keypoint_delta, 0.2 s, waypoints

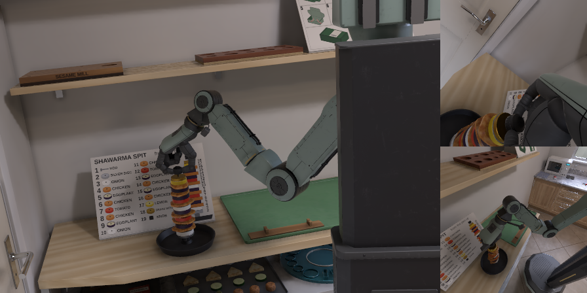R -181 487 1429, 1 99 17, -100 0 3, 11, tips 22 34 129, 23 76 130, 8 52 81, -13 48 72. Base. Camera 1617, -3 28 96, 100 9 0

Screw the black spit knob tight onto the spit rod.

R493500501502500491528500505t501509497i502490496m500500497r500501497 B500500500
